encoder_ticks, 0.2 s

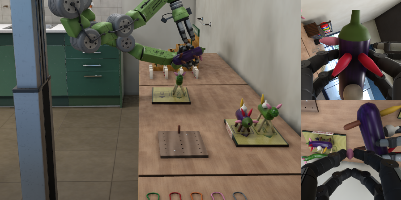R joints -32 27 67 33 101 147 51, 600 40 371, 36 -14 -92, -1 99 -16, 7, tips 19 -12 147, 18 11 147, -18 6 145, -18 -5 146. L joints 15 21 36 18 147 -121 100, 619 96 287, 18 -94 28, -37 20 91, 39, tips 18 30 147, 18 -24 145, -18 -27 145, -18 32 147. Torso joints 782. Base. Camera 357 -1936 646, 3 96 -27, 100 -3 0
1678,2359,2815,2420,3192,3725,2624,7,19,-12,147,18,11,147,-18,6,145,-18,-5,146,2222,2289,2456,2258,3716,668,3183,39,18,30,147,18,-24,145,-18,-27,145,-18,32,147,782,0,0,2048

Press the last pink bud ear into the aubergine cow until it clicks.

1634,2502,2690,2390,3203,3680,2673,0,19,0,142,18,-6,139,-18,-8,139,-18,8,139,2222,2289,2456,2259,3716,668,3184,24,18,5,139,20,9,129,-16,6,130,-16,-4,134,782,0,0,2048
